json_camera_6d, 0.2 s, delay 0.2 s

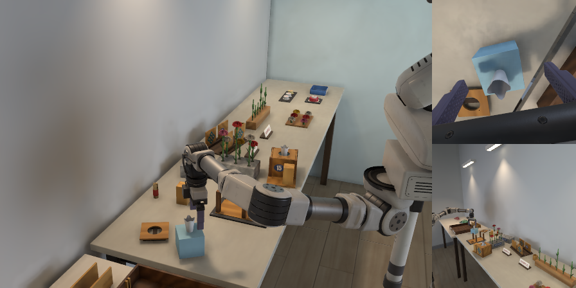R -63 233 1452, -2 91 41, 24 40 -89, 108. Base. Camera 1742, 2 -91 -40
{"arm": {"position": [-0.063, 0.233, 1.452], "rotation": [0.971, -0.080, 0.224, 0.237, 0.398, -0.886], "gripper": 0.108}, "base": [0.000, 0.000, 0.000]}

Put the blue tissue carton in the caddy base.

{"arm": {"position": [-0.087, 0.278, 1.479], "rotation": [0.973, -0.076, 0.216, 0.228, 0.399, -0.888], "gripper": 0.106}, "base": [0.000, 0.000, 0.000]}
